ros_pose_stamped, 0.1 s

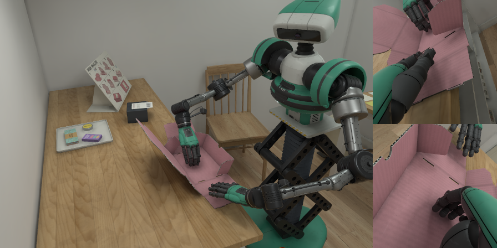R 517 -33 867, 0 0 -100, 2 100 0, 68, tips 15 7 125, 21 90 125, 4 89 125, -12 93 122, -27 91 108. L 488 284 844, 9 -23 -97, -30 92 -25, 30, tips 55 -104 74, 27 -144 97, 4 -154 102, -18 -145 97, -39 -123 85. Base. Camera 907 963 1605, -30 -83 -47, -93 36 -2
right_pose: {position: {x: 0.5169, y: -0.0335, z: 0.8670}, orientation: {x: 0.009, y: 1.000, z: -0.001, w: 0.002}}
right_gripper: {position: 0.0675}
right_thumb: {thumb_x: 0.0151, thumb_y: 0.0073, thumb_z: 0.1247}
right_index: {index_x: 0.0211, index_y: 0.0901, index_z: 0.1255}
right_middle: {middle_x: 0.0045, middle_y: 0.0895, middle_z: 0.1247}
right_ring: {ring_x: -0.0123, ring_y: 0.0929, ring_z: 0.1216}
right_little: {little_x: -0.0272, little_y: 0.0913, little_z: 0.1084}
left_pose: {position: {x: 0.4876, y: 0.2842, z: 0.8445}, orientation: {x: -0.156, y: 0.980, z: -0.121, w: 0.025}}
left_gripper: {position: 0.0302}
left_thumb: {thumb_x: 0.0551, thumb_y: -0.1037, thumb_z: 0.0745}
left_index: {index_x: 0.0270, index_y: -0.1440, index_z: 0.0967}
left_middle: {middle_x: 0.0043, middle_y: -0.1539, middle_z: 0.1017}
left_ring: {ring_x: -0.0181, ring_y: -0.1449, ring_z: 0.0974}
left_little: {little_x: -0.0395, little_y: -0.1231, little_z: 0.0854}
base: {forward: 0.0000, left: 0.0000, turn_left: 0.000}

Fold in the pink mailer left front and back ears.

right_pose: {position: {x: 0.5161, y: -0.0372, z: 0.8520}, orientation: {x: 0.009, y: 1.000, z: -0.007, w: -0.003}}
right_gripper: {position: 0.0740}
right_thumb: {thumb_x: 0.0152, thumb_y: 0.0024, thumb_z: 0.1246}
right_index: {index_x: 0.0211, index_y: 0.0912, index_z: 0.1255}
right_middle: {middle_x: 0.0040, middle_y: 0.0912, middle_z: 0.1252}
right_ring: {ring_x: -0.0124, ring_y: 0.0926, ring_z: 0.1216}
right_little: {little_x: -0.0279, little_y: 0.0940, little_z: 0.1071}
left_pose: {position: {x: 0.5390, y: 0.2917, z: 0.8339}, orientation: {x: -0.200, y: 0.968, z: -0.146, w: 0.033}}
left_gripper: {position: 0.0297}
left_index: {index_x: 0.0272, index_y: -0.1439, index_z: 0.0968}
left_middle: {middle_x: 0.0044, middle_y: -0.1539, middle_z: 0.1017}
left_ring: {ring_x: -0.0180, ring_y: -0.1450, ring_z: 0.0974}
left_little: {little_x: -0.0395, little_y: -0.1232, little_z: 0.0855}
base: {forward: -0.0001, left: 0.0000, turn_left: 0.000}
